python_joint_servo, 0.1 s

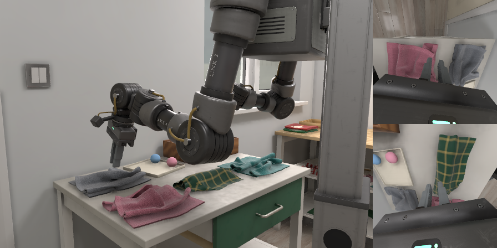R joints 13 25 -58 123 50 -108 -79, 375 -171 170, 21 1 -98, -98 -3 -21, 16. L joints 7 5 -17 106 13 -97 -113, 491 207 154, 27 1 -96, 85 -46 23, 16. Torso joints 933. Base. Camera -162 885 410, 50 -85 -15, -86 -51 0
right.servo_j([0.218, 0.431, -1.020, 2.151, 0.865, -1.881, -1.376])
right.gripper.move(0.016)
left.servo_j([0.129, 0.084, -0.300, 1.856, 0.225, -1.699, -1.968])
left.gripper.move(0.016)
torso.move(0.933)
base.move(0.000, 0.000, 0.000)

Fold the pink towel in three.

left.servo_j([0.082, 0.074, -0.201, 1.859, 0.275, -1.759, -2.009])
